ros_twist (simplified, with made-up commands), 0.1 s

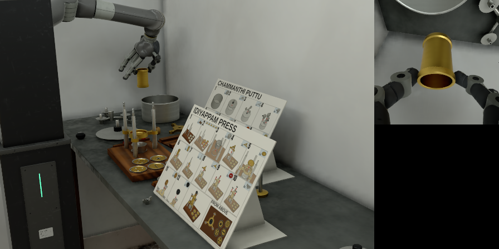R 474 -626 999, 50 4 -86, -10 99 -1, 51, tips 0 -39 176, 30 101 174, 0 35 178, -30 95 176. Base. Camera -1766 257 1437, 86 -43 -29, -45 -89 -3

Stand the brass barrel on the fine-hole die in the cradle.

twist: {linear: {x: -0.057, y: 0.147, z: 0.006}, angular: {x: -0.01, y: 0.00, z: 0.61}}
gripper: {position: 0.036}
thumb: {thumb_x: 0.000, thumb_y: 0.000, thumb_z: 0.000}
index: {index_x: 0.000, index_y: 0.000, index_z: 0.000}
middle: {middle_x: 0.000, middle_y: 0.000, middle_z: 0.000}
ring: {ring_x: 0.000, ring_y: 0.000, ring_z: 0.000}
cmd_vel: {linear: {x: 0.000, y: 0.000}, angular: {z: 0.00}}
